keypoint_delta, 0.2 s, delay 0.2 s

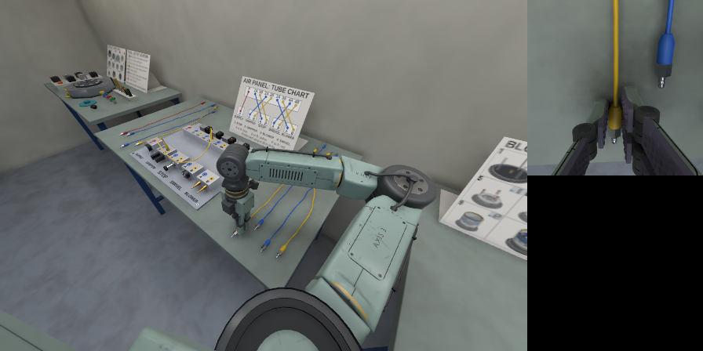R -76 515 300, -2 99 -12, 79 -6 -61, 12. Base. Camera 1354, 0 69 72, 100 0 0

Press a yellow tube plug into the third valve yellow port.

R495458513514500504495502519 B500500500
